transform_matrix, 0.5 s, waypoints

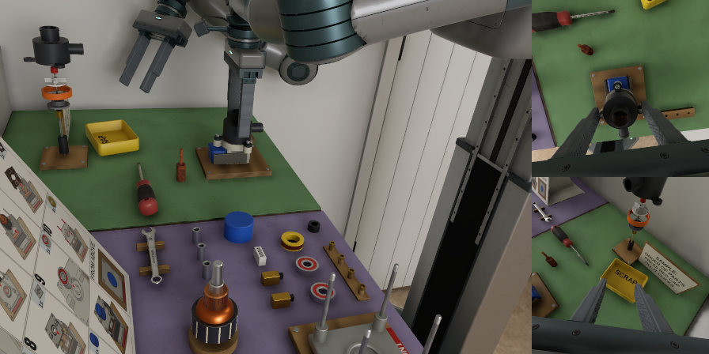R 674 -344 134, 47 40 -78, 64 -77 0, 54. L 475 -182 98, 0 0 -100, 0 -100 0, 80. Base. Camera 734 712 484, -31 -82 -48, -95 30 10
right matrix: 0.602 0.643 0.474 0.674 0.504 -0.766 0.399 -0.344 0.620 -0.002 -0.785 0.134; gripper: 0.054
left matrix: 1.000 0.003 -0.003 0.475 0.003 -1.000 0.004 -0.182 -0.003 -0.004 -1.000 0.098; gripper: 0.080
base: 0.000 0.000 0.000

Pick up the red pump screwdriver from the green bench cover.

right matrix: 0.511 0.777 0.368 0.675 0.710 -0.623 0.329 -0.283 0.485 0.094 -0.870 0.118
left matrix: 1.000 0.003 -0.003 0.481 0.003 -1.000 0.004 -0.164 -0.003 -0.004 -1.000 0.160; gripper: 0.056
